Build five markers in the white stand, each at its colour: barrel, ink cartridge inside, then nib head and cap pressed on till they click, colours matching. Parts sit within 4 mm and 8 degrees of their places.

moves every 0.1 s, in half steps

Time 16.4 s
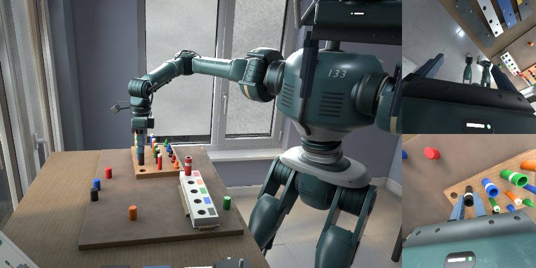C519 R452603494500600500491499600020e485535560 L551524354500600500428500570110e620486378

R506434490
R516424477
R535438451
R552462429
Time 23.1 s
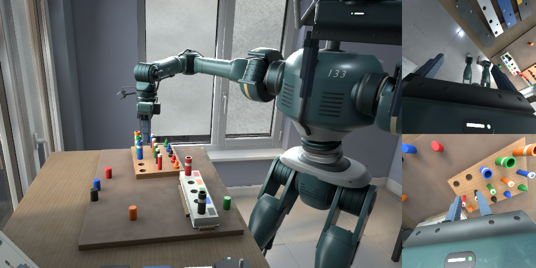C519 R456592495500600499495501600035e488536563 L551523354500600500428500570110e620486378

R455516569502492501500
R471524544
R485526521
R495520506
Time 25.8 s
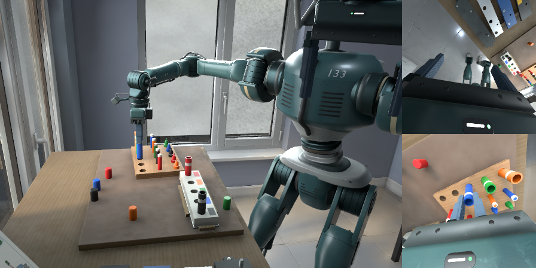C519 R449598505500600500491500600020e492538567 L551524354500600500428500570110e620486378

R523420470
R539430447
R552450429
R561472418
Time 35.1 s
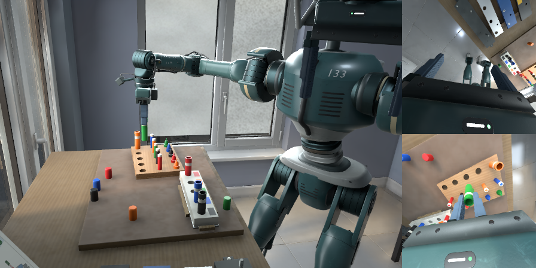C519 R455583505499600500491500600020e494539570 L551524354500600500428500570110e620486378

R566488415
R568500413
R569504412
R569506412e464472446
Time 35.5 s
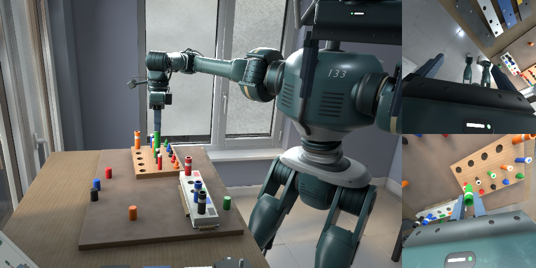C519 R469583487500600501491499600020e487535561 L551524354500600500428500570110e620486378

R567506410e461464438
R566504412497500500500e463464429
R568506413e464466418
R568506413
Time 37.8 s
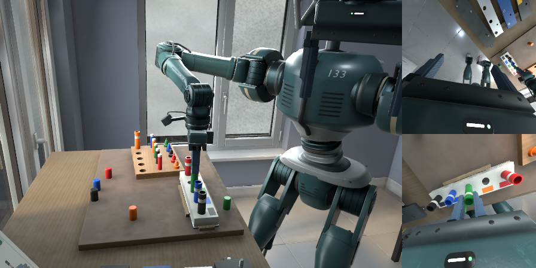C519 R500598448500600500492500600020e472526516 L551524354500600500428500570110e620486378

R502520501500530500500
R500520500500538500500
R500520500500536500500
R500518500500526500500
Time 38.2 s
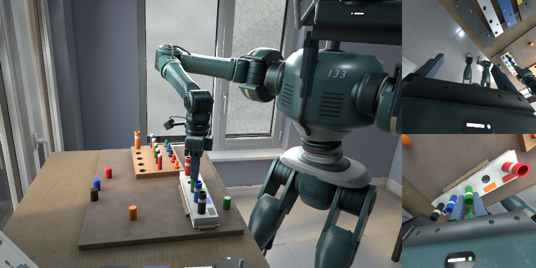C519 R500603448500600500515500599020e472528515 L551524354500600500428500570110e620486378

R500514500500514500500
R500508500
hold
hold
R500502500500500500515
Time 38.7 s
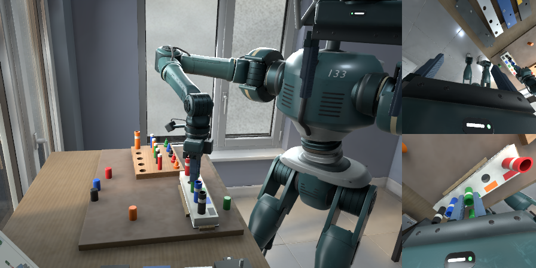C519 R500604448500600500522500598020e472529515 L551524354500600500428500570110e620486378

hold
hold
hold
R500488500
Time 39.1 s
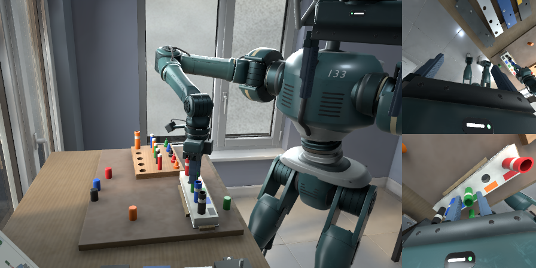C519 R500605448500600500522500598035e472529515 L551524354500600500428500570110e620486378

R500466500
R494442510e504472524
R481426529500496500500e507466548
R463434553500494500500
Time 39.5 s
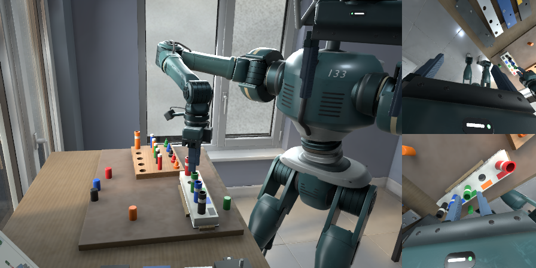C519 R498594450500600500521500598035e473525520 L551524354500600500428500570110e620486378

R445458574500492500500
R435484589501490498500
R433498595503490500500
R433504595502490501500
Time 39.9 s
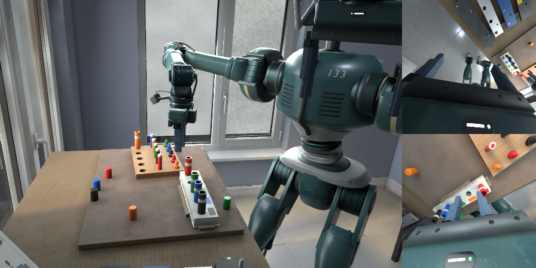C519 R486589468500600500514500599035e477528542 L551524354500600500428500570110e620486378

R433506595502490501500
R432508597502490501500
R432508597502490501500
R430506596502490501500
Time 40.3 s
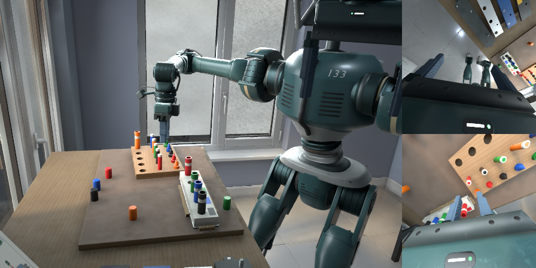C519 R472590487500600499507501600035e487535561 L551524354500600500428500570110e620486378

R433506595503490500500
R433506595503490500500
R433506595502490501500e542524538
R433506595500490500500e535522532
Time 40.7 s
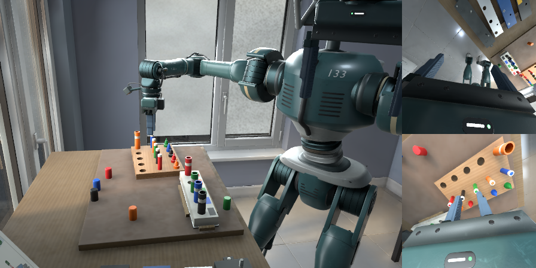C519 R458591507500600500500500600035e496540572 L551524354500600500428500570110e620486378

R433506595500490500500e528516523
R437510588502490501500e520510517
R445514574502490501500e511506509
R461520553e506508502
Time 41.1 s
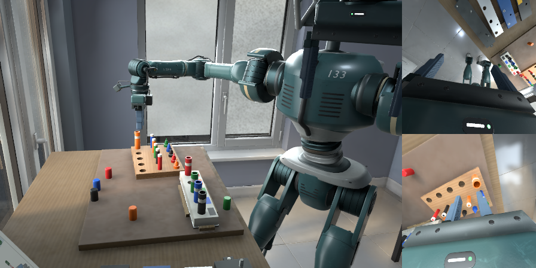C519 R445593525500600499493501600035e501543575 L551524354500600500428500570110e620487378

R478524529502496501500e502502501
R491524511
R499518504
R498506499
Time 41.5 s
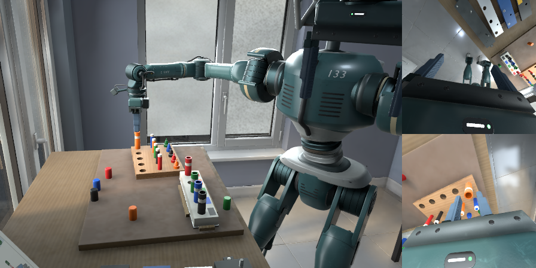C519 R442598529500600500491500600035e501543576 L551524354500600500428500570110e620486378

R500504500
hold
hold
hold
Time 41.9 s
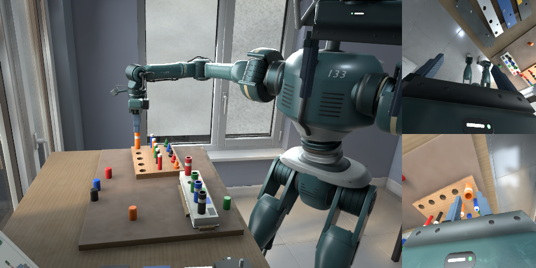C519 R442598529500600500491500600035e501543576 L551524354500600500428500570110e620486378

R498518499
R500534497
R501534498
R500522500
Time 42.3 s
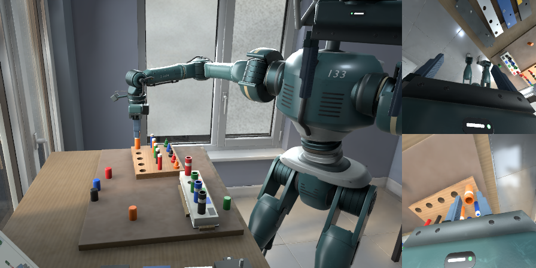C519 R442604529500600500491500600035e501543575 L551524354500600500428500570110e620486378

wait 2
R500500500
hold
R500500500500500500480
hold
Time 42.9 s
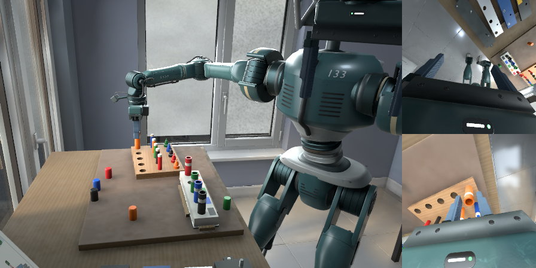C519 R441604529500600500491500600030e500543575 L551524354500600500428500570110e620486378

hold
hold
R500496500
R500478500
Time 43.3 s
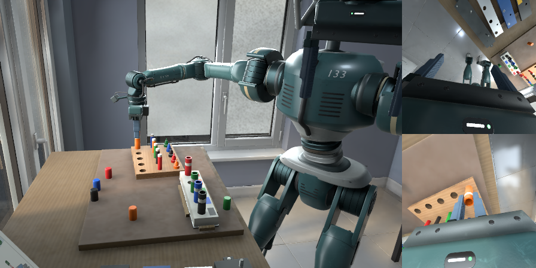C519 R441604529500600500491500600020e500543575 L551524354500600500428500570110e620486378

R501454498500500500495
R508426491
R517410480
R533414457e492500494
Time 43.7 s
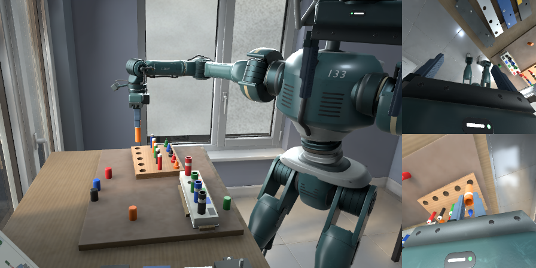C519 R443590527499600500491500600020e501542575 L551524354500600500428500570110e620486378

R551428436e486500488
R564448421
R569464414498500499500
R573478410
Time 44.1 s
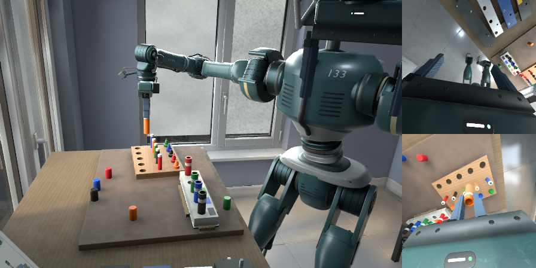C519 R455579512499600500491500600020e497541572 L551524354500600500428500570110e620486378

R573486407
R574490405
R574490405
R576490407
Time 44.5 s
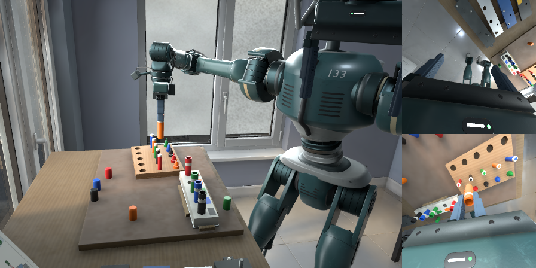C519 R471576493499600500491499600020e489536564 L551524354500600500428500570110e620486378

R574492405e454460433
R574498405e455454423
R574506408e459456416
R572524411e462466408
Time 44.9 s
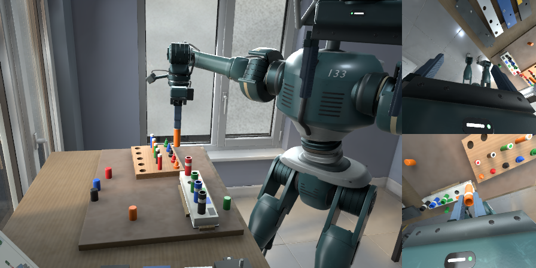C519 R486575474499600501491499600020e480527548 L551524354500600500428500570110e620486378

R565544419e468478408
R547560440e477494428
R529568462e485508453
R513558482
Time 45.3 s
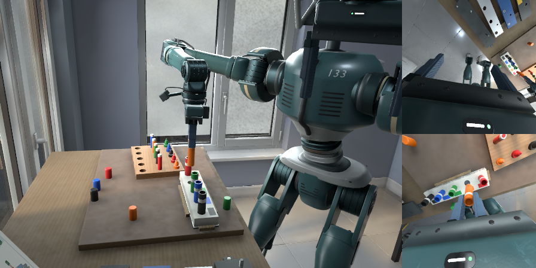C519 R497586462500600501491499600020e474525533 L551524354500600500428500570110e620486378

R504544493
R500526497
R500514500
R500504500
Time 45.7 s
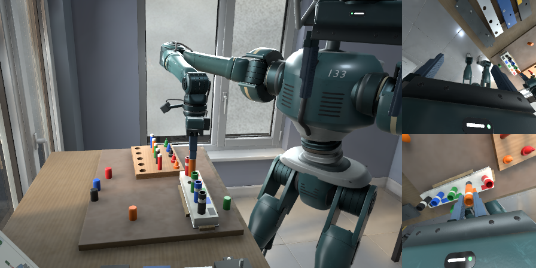C519 R497593461500600500491500600020e474527531 L551524354500600500428500570110e620486378

hold
hold
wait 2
R498514499
R497528500
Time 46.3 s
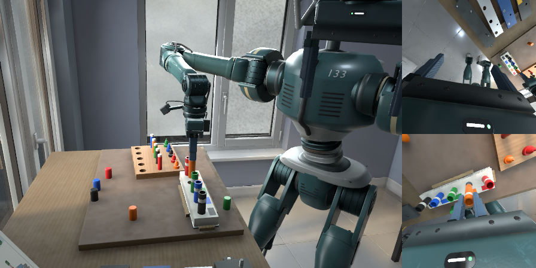C519 R497595461500600500491500600020e474527531 L551524354500600500428500570110e620486378

R497532500
R500526500500502500500
R500522500499514502500
R500518500499530502500
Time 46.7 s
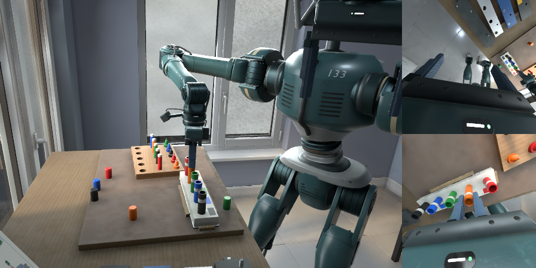C519 R497600461499600500498500600020e473530530 L551524354500600500428500570110e620486378

R500518500498538499500
R500520500498536499500
R500518500500526500500
R500514500500514500500
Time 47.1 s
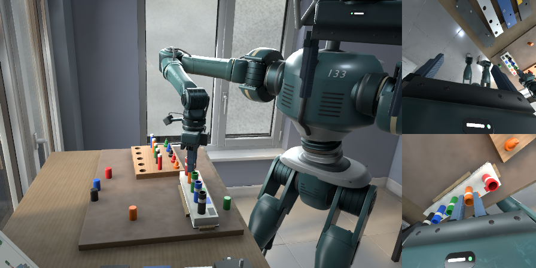C519 R497604461500600500520500598020e473532530 L551524354500600500428500570110e620486378

R500508500500506500500
hold
hold
R500502500500500500511
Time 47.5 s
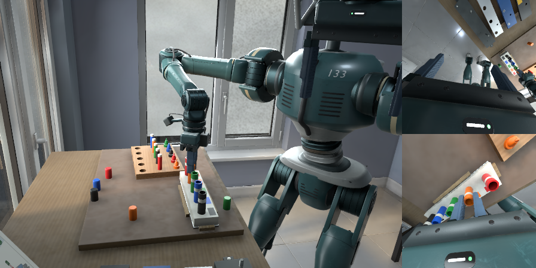C519 R497604461500600500522500598020e473532530 L551524354500600500428500570110e620486378

hold
hold
hold
R500496500
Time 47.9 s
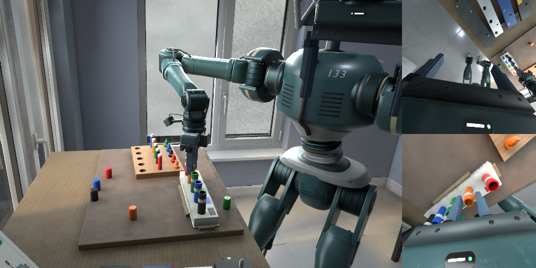C519 R497604461500600500522500598031e473532530 L551524354500600500428500570110e620486378

R500478500e502484501
R497456503500498500500
R484438516500494500500
R467438530500488500500
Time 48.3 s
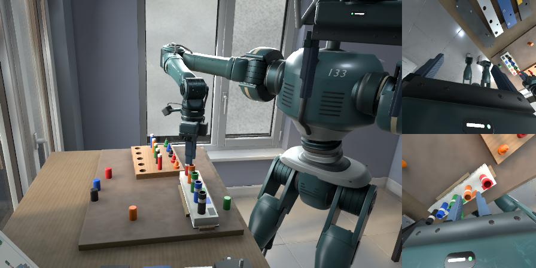C519 R495595463500600499519501598031e474529533 L551524354500600500428500570110e620486378

R445462550500482500500
R428494567502478501500
R417514577503476500500
R419520575503474500500
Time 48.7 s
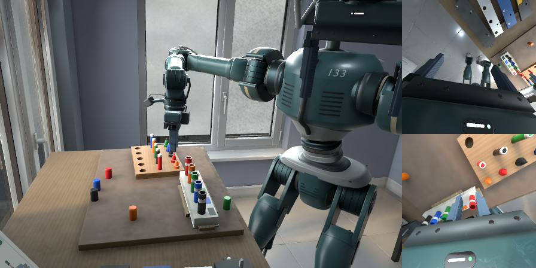C519 R480593476500600500503500600031e480532549 L551524354500600500428500570110e620486378

R430524564502476501500
R445526553502482501500
R465528533500488500500
R483528514500494500500
